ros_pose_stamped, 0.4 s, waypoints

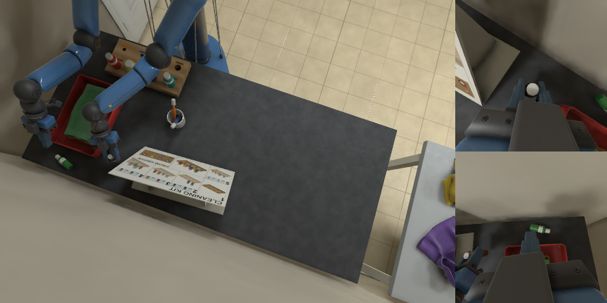R 764 -236 190, 64 4 -77, 6 -100 0, 0. L 745 -23 82, 60 23 -76, 36 -93 0, 27. Base. Camera 768 485 1188, -17 -5 -98, -29 96 0
right_pose: {position: {x: 0.7641, y: -0.2361, z: 0.1897}, orientation: {x: -0.940, y: -0.027, z: -0.341, w: 0.011}}
right_gripper: {position: 0.0000}
left_pose: {position: {x: 0.7453, y: -0.0234, z: 0.0824}, orientation: {x: -0.924, y: -0.171, z: -0.337, w: 0.064}}
left_gripper: {position: 0.0265}
base: {forward: 0.0000, left: 0.0000, turn_left: 0.000}

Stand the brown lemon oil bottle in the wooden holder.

right_pose: {position: {x: 0.7648, y: -0.2372, z: 0.1883}, orientation: {x: -0.940, y: -0.037, z: -0.338, w: 0.009}}
right_gripper: {position: 0.0150}
left_pose: {position: {x: 0.7437, y: -0.0232, z: 0.0854}, orientation: {x: -0.924, y: -0.171, z: -0.337, w: 0.064}}
left_gripper: {position: 0.0000}
base: {forward: -0.0001, left: -0.0003, turn_left: 0.000}
